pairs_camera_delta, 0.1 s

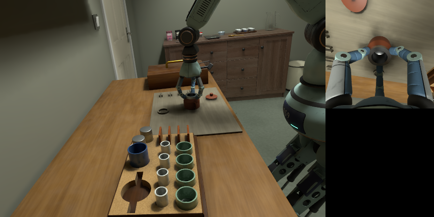R 127 -62 993, 9 90 43, -30 43 -85, 49, tips 0 -33 146, 28 16 146, -28 16 146. Base. Camera 437, -11 -90 -41

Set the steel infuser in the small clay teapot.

position x=+0 y=+1 z=+0 grip=-15 thumb thumb_x=+0 thumb_y=+2 thumb_z=+0 index index_x=-3 index_y=-2 index_z=+0 middle middle_x=+3 middle_y=-2 middle_z=+0 | base forward=+0 left=+0 turn_left=+0.0
